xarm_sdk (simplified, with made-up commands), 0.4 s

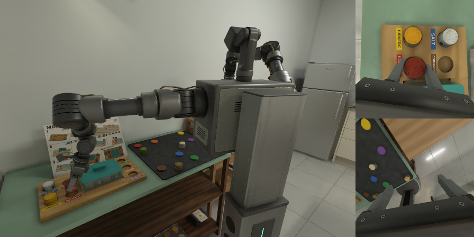R 563 -279 1177, 0 0 -100, 0 -100 0, 110. L 246 731 850, -6 43 -90, 99 13 -1, 49. Base. Camera -565 490 1402, 90 -31 -30, -31 -95 3
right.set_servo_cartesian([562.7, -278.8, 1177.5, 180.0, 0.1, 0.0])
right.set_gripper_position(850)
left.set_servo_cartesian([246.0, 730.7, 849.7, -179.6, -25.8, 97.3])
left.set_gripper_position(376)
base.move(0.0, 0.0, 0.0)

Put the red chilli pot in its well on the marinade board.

right.set_servo_cartesian([560.5, -279.4, 1178.5, 180.0, 0.0, 0.0])
left.set_servo_cartesian([244.5, 730.6, 849.0, -179.9, -25.8, 97.4])
left.set_gripper_position(283)
base.move(-0.1, 0.0, 0.0)
